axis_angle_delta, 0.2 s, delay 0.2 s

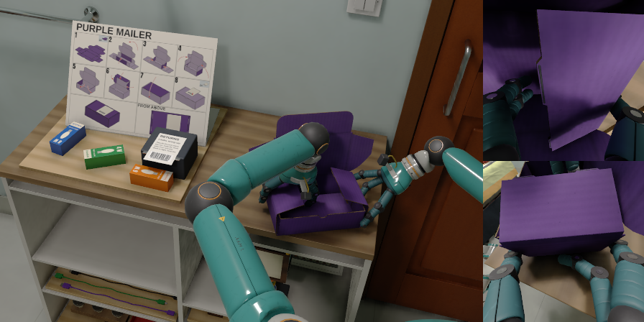R 652 1 29, -13 77 -63, 99 14 -3, 94, tips 0 -76 146, 12 72 147, -12 -1 139. L 649 179 34, 19 15 -97, -16 98 11, 101, tips 0 62 145, 12 -56 147, -12 -56 146. Base. Camera -350 329 995, 76 -2 -64, 0 -100 4

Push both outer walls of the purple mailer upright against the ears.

right position: 0.0 0.0 -0.3; rotation: -0.24 0.83 -0.51 1.9; gripper: 7.9; thumb: 0.0 0.6 0.3; index: 0.1 -0.7 0.2; middle: 0.0 0.0 0.0
left position: -0.3 -0.5 1.4; rotation: -0.90 -0.38 -0.22 15.8; gripper: 10.6; thumb: 0.0 0.2 0.1; index: 0.0 -0.3 0.0; middle: 0.0 -0.3 0.0
base: 0.0 0.0 0.0
